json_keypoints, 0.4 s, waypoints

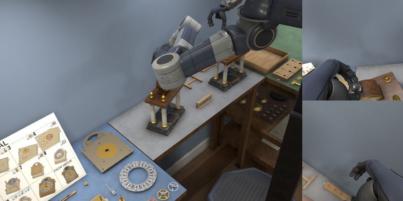R 448 -280 1133, 0 0 -100, 98 -18 0, 56, tips 15 11 125, 24 82 125, 6 82 125, -10 40 66, -22 39 59. L 462 188 1133, 0 0 -100, -93 -36 0, 18, tips 15 -29 124, 24 -63 125, 7 -63 125, -10 -40 66, -21 -39 60. Base. Camera -210 1108 1889, 49 -60 -63, -80 -59 -7
{"right": {"points": [447.4, -280.4, 1253.3, 410.1, -273.3, 1133.3, 485.1, -287.4, 1133.4], "thumb": [14.5, 10.6, 124.6], "index": [23.7, 82.2, 125.3], "middle": [6.3, 81.8, 125.3], "ring": [-9.8, 39.9, 65.7], "little": [-21.6, 39.1, 59.3]}, "left": {"points": [462.6, 187.6, 1252.6, 444.4, 181.2, 1132.6, 480.3, 194.9, 1132.6], "thumb": [15.3, -29.4, 124.5], "index": [23.9, -63.0, 125.2], "middle": [6.5, -62.6, 125.1], "ring": [-9.9, -40.4, 66.1], "little": [-21.3, -39.0, 59.7]}, "base": [0.0, 0.0, 0.000]}

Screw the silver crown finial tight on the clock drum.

{"right": {"points": [446.9, -280.3, 1253.4, 409.7, -273.1, 1133.3, 485.2, -286.9, 1133.6], "thumb": [14.6, 10.7, 124.7], "ring": [-9.9, 39.9, 65.9], "little": [-21.0, 38.9, 58.4]}, "left": {"points": [461.8, 189.4, 1250.6, 446.0, 195.4, 1130.7, 476.4, 183.9, 1130.5], "thumb": [15.4, -35.4, 123.5], "index": [23.2, -59.3, 124.6], "middle": [6.0, -61.4, 124.2], "ring": [-9.8, -40.6, 65.6], "little": [-20.7, -39.2, 59.2]}, "base": [-0.1, -0.7, 0.000]}
